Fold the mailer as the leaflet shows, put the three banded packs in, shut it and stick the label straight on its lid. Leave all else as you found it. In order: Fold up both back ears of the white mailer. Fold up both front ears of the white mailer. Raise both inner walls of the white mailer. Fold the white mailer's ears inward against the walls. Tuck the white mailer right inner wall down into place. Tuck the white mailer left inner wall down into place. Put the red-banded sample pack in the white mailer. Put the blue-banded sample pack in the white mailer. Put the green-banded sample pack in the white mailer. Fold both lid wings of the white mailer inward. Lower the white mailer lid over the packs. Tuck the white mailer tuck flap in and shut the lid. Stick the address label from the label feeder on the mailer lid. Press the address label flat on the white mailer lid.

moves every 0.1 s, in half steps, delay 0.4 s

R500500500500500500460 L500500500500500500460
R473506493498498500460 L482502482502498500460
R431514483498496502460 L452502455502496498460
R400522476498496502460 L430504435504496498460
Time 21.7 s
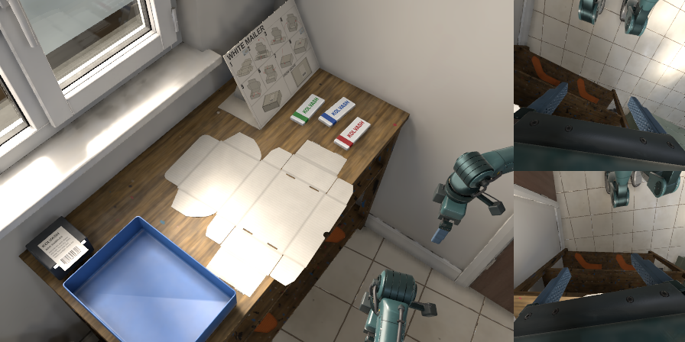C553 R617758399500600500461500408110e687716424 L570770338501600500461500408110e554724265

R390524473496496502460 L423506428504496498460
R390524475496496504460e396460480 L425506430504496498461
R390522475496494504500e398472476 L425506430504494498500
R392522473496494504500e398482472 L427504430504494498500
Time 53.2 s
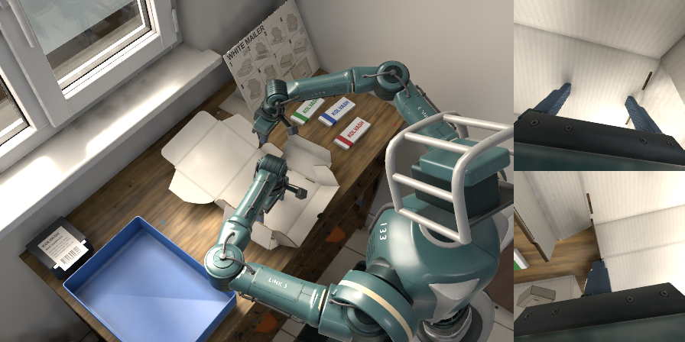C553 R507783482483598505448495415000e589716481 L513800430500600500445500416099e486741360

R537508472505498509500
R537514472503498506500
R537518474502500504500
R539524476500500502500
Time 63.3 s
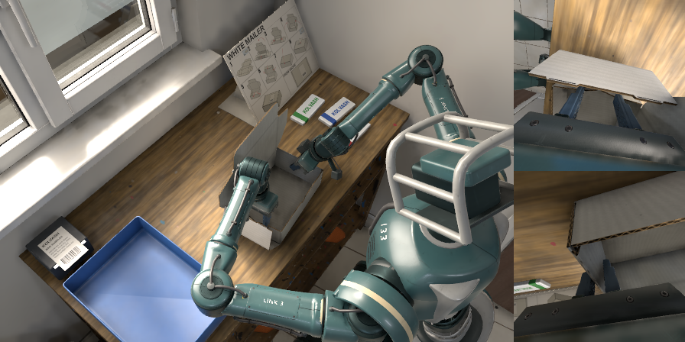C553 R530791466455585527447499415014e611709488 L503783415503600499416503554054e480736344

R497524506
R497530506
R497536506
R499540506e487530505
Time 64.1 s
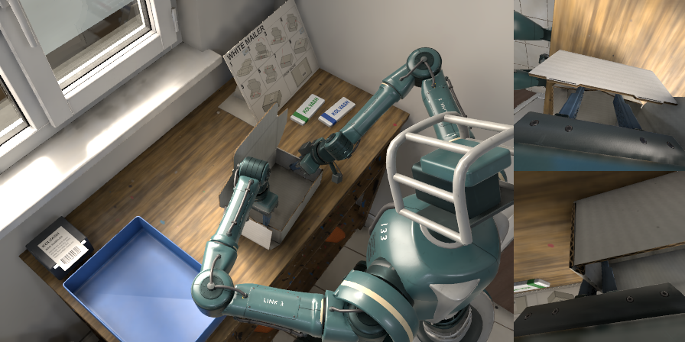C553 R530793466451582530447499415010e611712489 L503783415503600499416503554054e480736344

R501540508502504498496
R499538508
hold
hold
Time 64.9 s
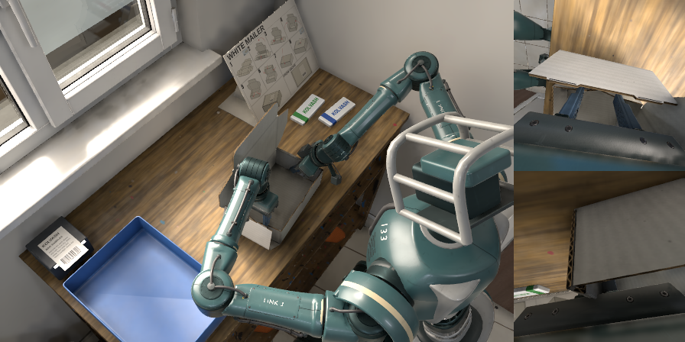C553 R530796466453584528447499415010e610716490 L503783415503600499416503554054e480736344

hold
R498506504504502504500
R495512506506502505500 L500508500498500498500
R495520508507502507500 L500512500496500496500
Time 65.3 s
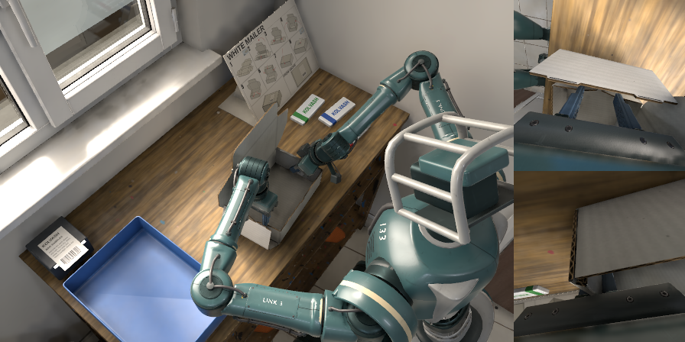C553 R530796466455585527448499415009e611715490 L502783415502600499416503554054e480736344

R495528510507504509500 L500514500
R497534510509504509500
hold
R497536510
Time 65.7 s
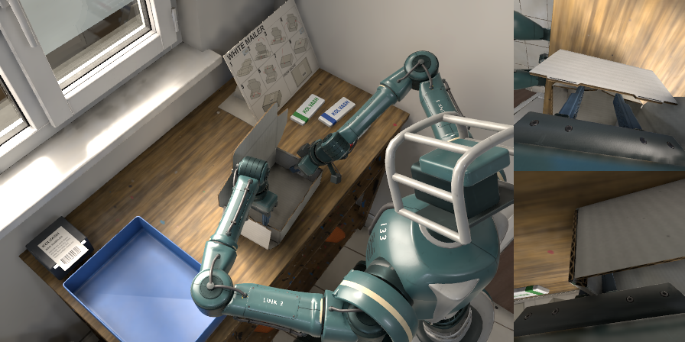C553 R530796466454585527448499415009e611715490 L502783415503600499416503554054e480736344

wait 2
R497538510
R499540512
R499542512
R499544512
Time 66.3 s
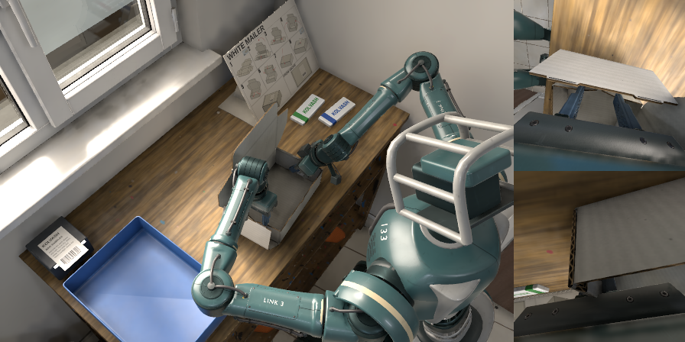C553 R530796466453583528447499415009e611716491 L502783415504600499416504554054e480736344

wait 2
R499524508 L500512500
R497506506506504505505 L500512500498500500500
R498496504 L500508500500500502500
R498488504 L498504500502500504500
hold
L500504500
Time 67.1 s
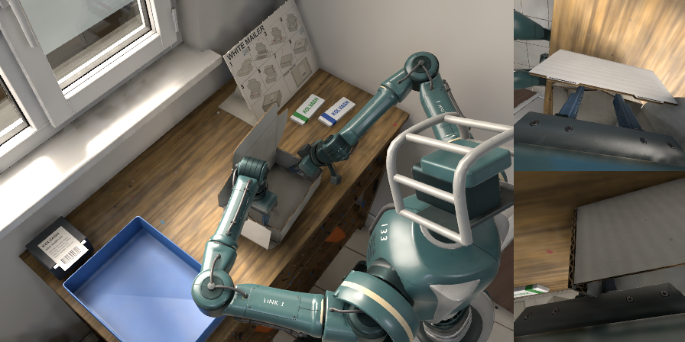C553 R530796467452583528447499415009e611716491 L502783415504600498416504554054e480736344

R500500502 L502504500500500500500
hold
hold
R500502500502500500495 L500506500
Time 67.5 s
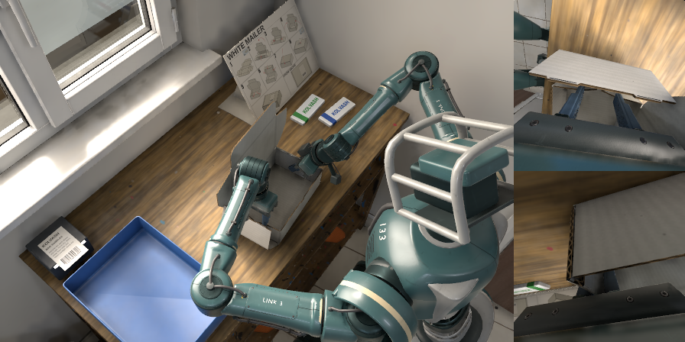C553 R529794467452582530446499416014e611716491 L502783415501600499416502554054e480736344

hold
hold
hold
hold
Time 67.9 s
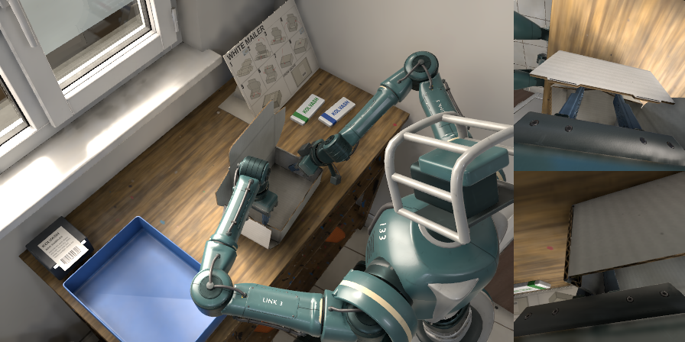C553 R529794467451582531446500416014e611716491 L502783415501600499416501554054e480736344

R498500502500502498500
hold
hold
R500502500
R500504500
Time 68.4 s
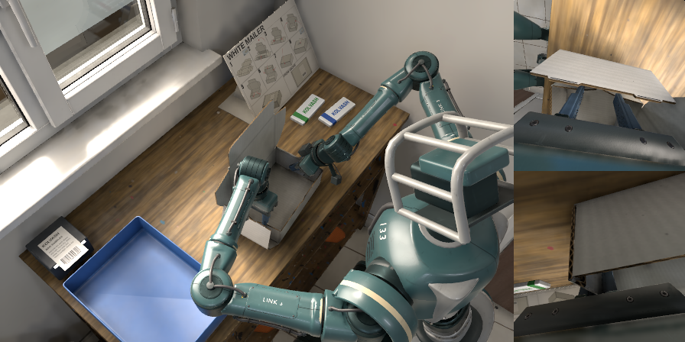C553 R530794467451581531446500416009e611716491 L502783416501600499416502554054e480736344

R500508500
R500514502
R500518502 L500508500502500502500
R502524502
R502528502 L500508500500500500500
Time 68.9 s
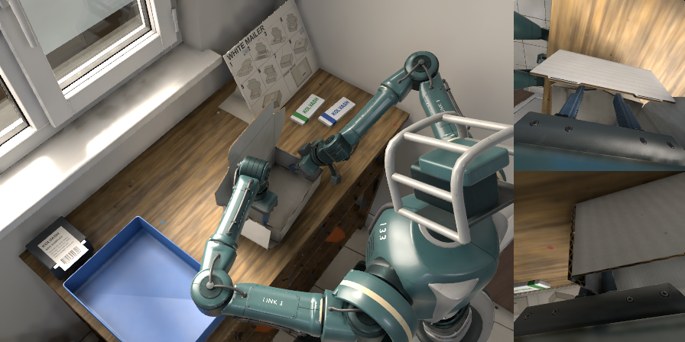C553 R530794467451582531446500416009e611716491 L502783416501600499416502554054e480736344

R502534502e486510499
R502538504
R502540504
R502538504
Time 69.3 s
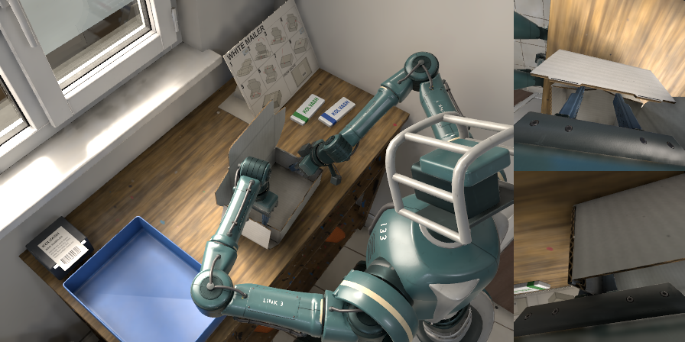C553 R529795467451581531446500416010e611717491 L502783416501600501416500554054e480736344

hold
hold
R502526504 L500468500498498500500
R502518504 L500430498500494498500
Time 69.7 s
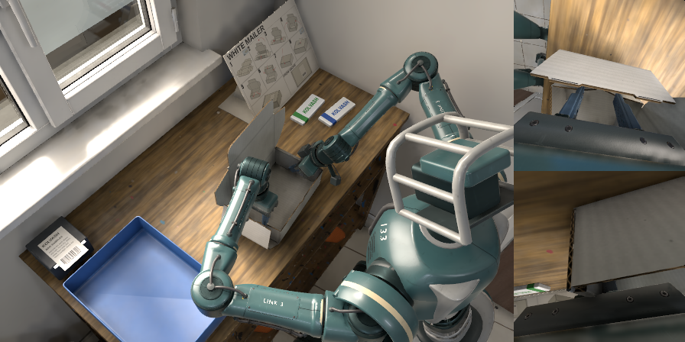C553 R530796467452582530446499416010e610716490 L502783415501600501416500554053e480736344

R500512504 L500428498502482496500
R500510504 L498454496501472494497
R500508504 L496472496501466492500
L497478494503462490500
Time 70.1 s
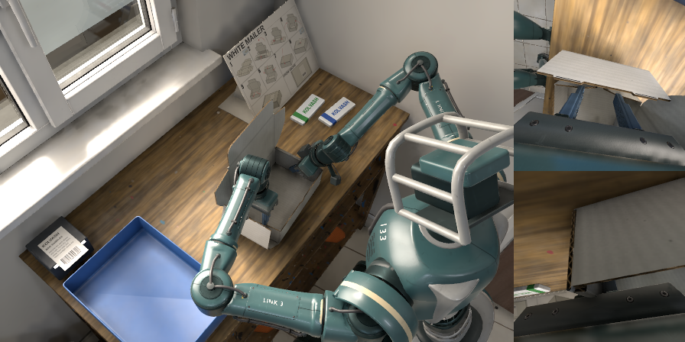C553 R530796467453583530446499416010e610716490 L502778415501600500415501553054e480735344

L497480494503462490500e498488482
L497480494501462490500
L497480494501462490500
L495482491501462490500
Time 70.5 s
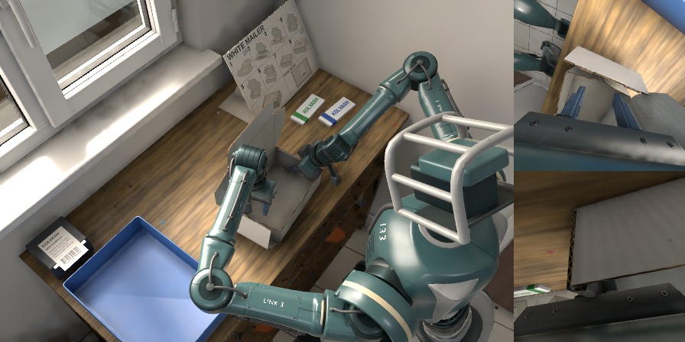C553 R530796467453583530446500416010e610716490 L502769414506600502406505535051e480731343

L495486491503462490500
L493490489503462492500
L491498487501462492500
L489502485501462490500
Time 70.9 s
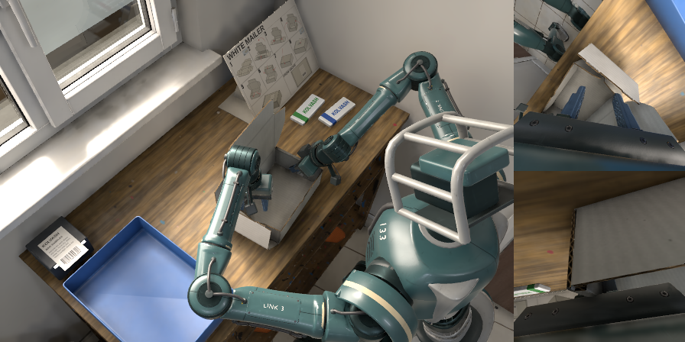C553 R530796467453583530446500416010e610716490 L501764413512599505401511508051e480729339

L488504483503462490500
L488504483503462490500
L488502483501462490500
L488504483501462490500
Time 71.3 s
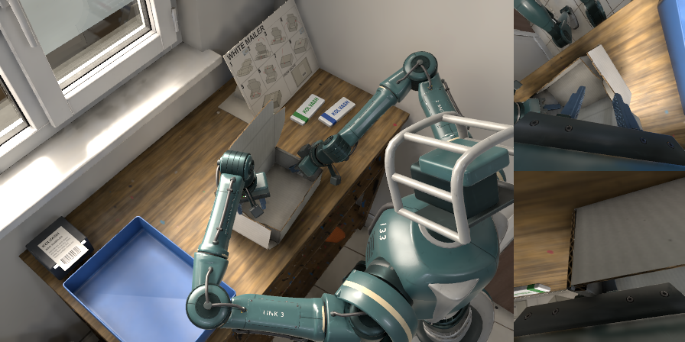C553 R530796467453583530446500416010e610716490 L500762410515598510404517480051e479729334

L488504483503462490500
L488504483503462492500e504500460
L488504483501462492500e504500460
L488504483501462490500e506498464
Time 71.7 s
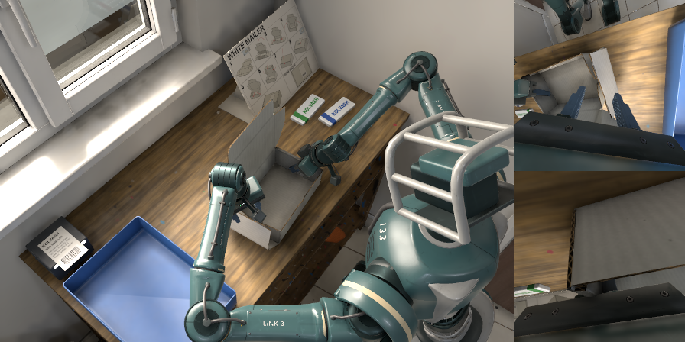C553 R530796467453583530446500416010e610716490 L497763406519597516414524455051e479731327

L486506482503464490500e506506458
L484510478503468490500
L481524472507476491500
L477540466511484489500
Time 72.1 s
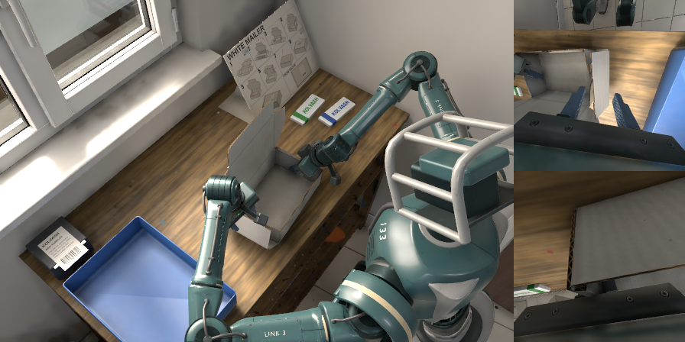C553 R530796467453583530446500416010e610716490 L495763403519595523432530433051e480731319

L476554463513492489500
L479562468517496488500
L493566489519500488500
L507562513519500488500
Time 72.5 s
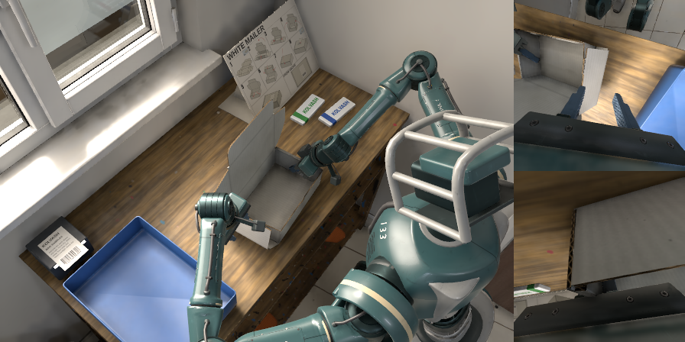C553 R530796467453583530446500416010e610716490 L491767398520593531449537422051e482733309

L519540532519500488500
L524516541519500490500
L528500545517500490500
L527498547517500490500
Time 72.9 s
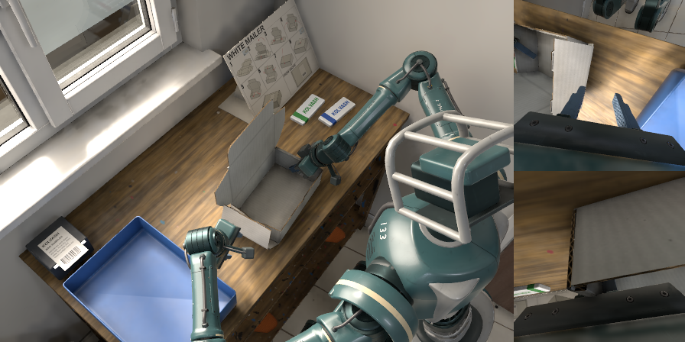C553 R530796467453583530446500416010e610716490 L489780393527586543455551427051e487739296

L528498545517500490500
L526498545515500491500e492510519
L526498545513500491500e489504525
L526498543509500493500e489506529
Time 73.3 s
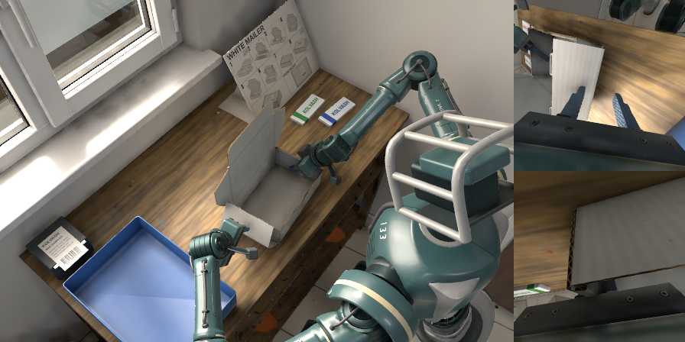C553 R530796467453583530446500416010e610716490 L494783401534577554460563434051e487743297

L526498543506500497500e491512531
L524496541504500498500e491510533
L516498526
hold
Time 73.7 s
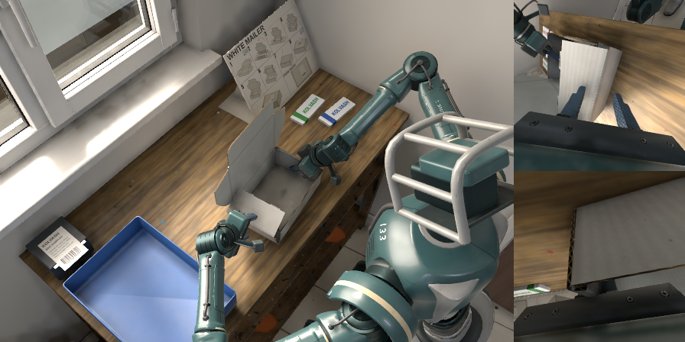C553 R530796467453583530446500416010e610716490 L499782410538569561465572441051e485745301

hold
hold
hold
hold
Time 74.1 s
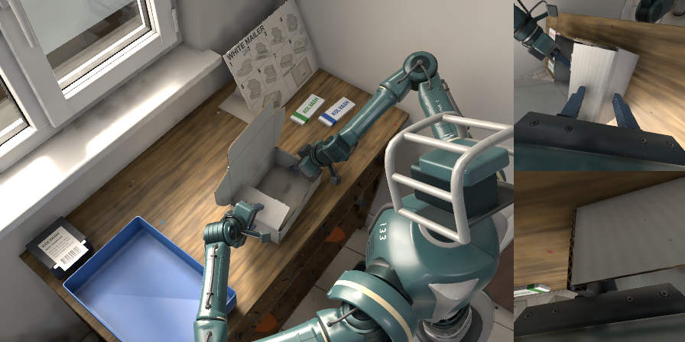C553 R530796467453583530446500416010e610716490 L503782417539567563465574443051e483747307

L498502502
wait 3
L501506506491500511503
L503510510480500524507
L505508513475498530500
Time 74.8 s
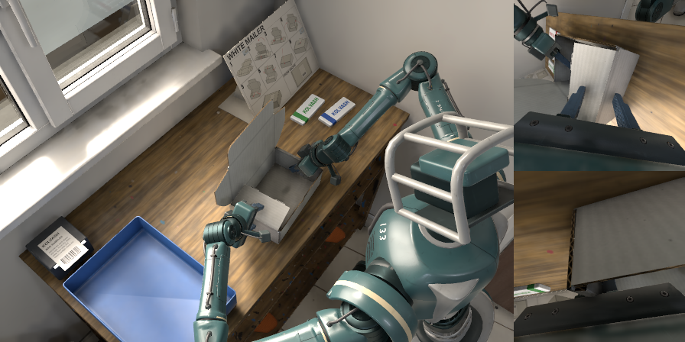C553 R530796467453583530446500416010e610716490 L503782417539567563465574443051e483747307

L503510510475498530495
L499512508477496530500
L495514506477494532493
L494516501477494532500
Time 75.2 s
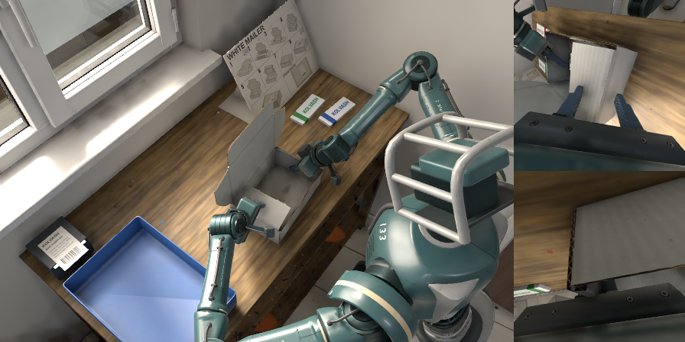C553 R530796467453583530446500416010e610716490 L504783418532576557458565437058e482745311

L492518501479494530490
L492518501479494530494e497474552
L492518501481494532490
L490518501484492535491
